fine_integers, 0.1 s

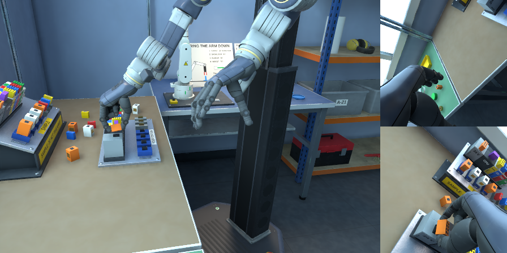R 480 -22 905, 0 0 -100, 94 -34 0, 10, tips 9 30 123, 17 66 125, 6 45 63, -10 43 56, -22 42 51. L 341 280 1003, 15 36 -92, -92 38 0, 96, tips 15 12 123, 21 -106 124, 4 -106 125, -13 -107 122, -28 -104 102. Base. Camera 727 716 1244, -52 -75 -40, -83 56 3
47997,-2194,90532,-25737,-17981,44,1027,934,3018,12321,1677,6564,12450,631,4526,6257,-987,4294,5606,-2187,4183,5055,34143,28012,100341,-15487,23211,3139,9600,1504,1199,12308,2110,-10567,12423,401,-10620,12530,-1255,-10690,12154,-2815,-10437,10222,0,0,0

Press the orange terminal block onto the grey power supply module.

47352,-3373,92121,-25883,-18081,238,0,1840,6387,10906,2085,3350,10971,631,4490,6296,-1010,4234,5593,-2132,4138,5085,34110,28017,100339,-15486,23209,3137,9600,1504,1199,12309,2110,-10567,12423,401,-10620,12530,-1255,-10690,12154,-2815,-10437,10222,-1,-2,2
